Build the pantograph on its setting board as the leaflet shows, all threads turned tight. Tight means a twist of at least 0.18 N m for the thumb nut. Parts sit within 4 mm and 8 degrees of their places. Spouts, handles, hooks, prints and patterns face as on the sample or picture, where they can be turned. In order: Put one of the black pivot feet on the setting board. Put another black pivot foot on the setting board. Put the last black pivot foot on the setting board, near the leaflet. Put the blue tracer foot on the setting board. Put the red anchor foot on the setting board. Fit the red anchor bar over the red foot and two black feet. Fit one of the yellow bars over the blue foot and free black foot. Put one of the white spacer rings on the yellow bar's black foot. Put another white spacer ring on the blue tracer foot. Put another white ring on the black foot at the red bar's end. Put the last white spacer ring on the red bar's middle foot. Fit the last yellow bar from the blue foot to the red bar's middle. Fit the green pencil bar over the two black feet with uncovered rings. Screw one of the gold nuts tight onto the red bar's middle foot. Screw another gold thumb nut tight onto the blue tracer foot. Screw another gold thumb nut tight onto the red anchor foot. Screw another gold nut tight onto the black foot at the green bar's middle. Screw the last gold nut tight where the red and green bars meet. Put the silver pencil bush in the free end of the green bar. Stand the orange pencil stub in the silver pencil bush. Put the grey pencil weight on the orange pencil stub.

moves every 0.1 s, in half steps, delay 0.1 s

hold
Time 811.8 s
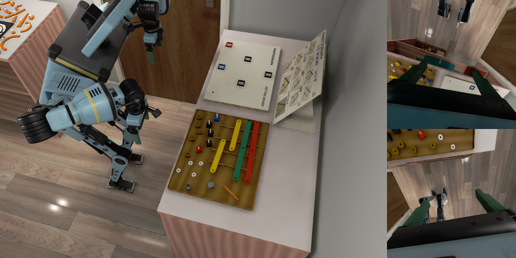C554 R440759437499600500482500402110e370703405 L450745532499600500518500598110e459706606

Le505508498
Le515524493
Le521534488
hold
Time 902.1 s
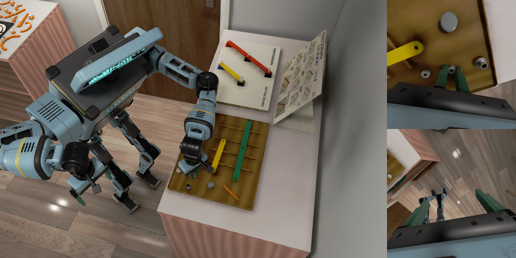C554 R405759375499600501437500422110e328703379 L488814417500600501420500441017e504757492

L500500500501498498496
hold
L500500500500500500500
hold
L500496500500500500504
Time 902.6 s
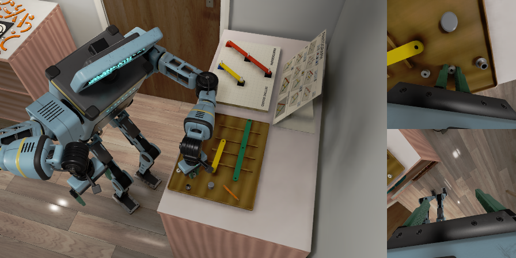C554 R405759375499600501437500422110e328703379 L488814417500600501420501440017e504757492

L500472500
L501444503
L506424524
L512420549
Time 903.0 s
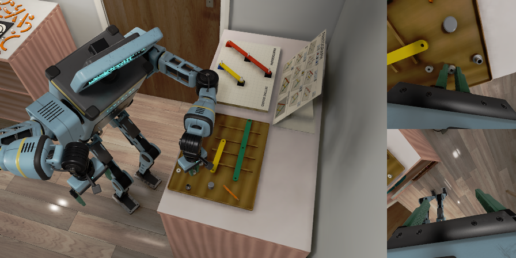C554 R405759375499600501437500422110e328703379 L488806417500600501420501440017e505754492

L520436575
L524458594
L525476602
L526488605
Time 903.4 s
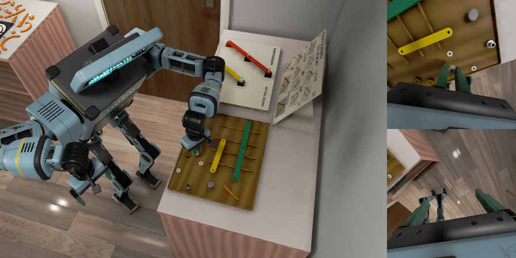C554 R405759375500600501437500422110e328703379 L493793435500600500420501440017e512747505

L526496607
L526500607e523498608
L526500605
L526500607
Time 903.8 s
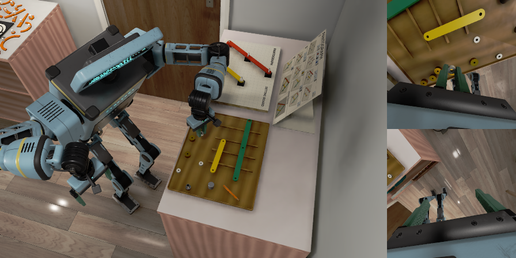C554 R405759375500600501437500422110e328703379 L498792458500600500420500440017e519747528

L526502607
L527502607
L526502605
L526500605
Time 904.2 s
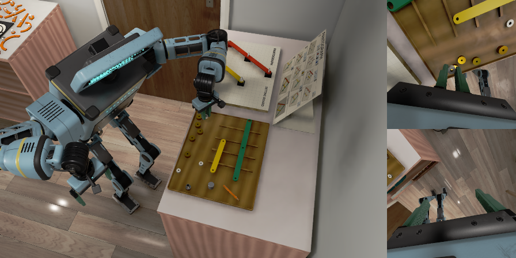C554 R405759375500600501437500422110e328703379 L504792481500600500420500440017e519748553

L526500605
L526500605
L526500605
L526500607
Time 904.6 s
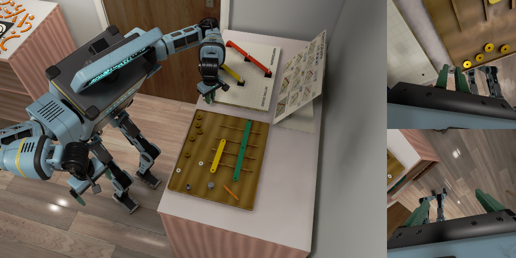C554 R405759375500600501437500422110e328703379 L509792504500600500420500440017e511750577

L526500607
L526500605
L526500605
L527500603
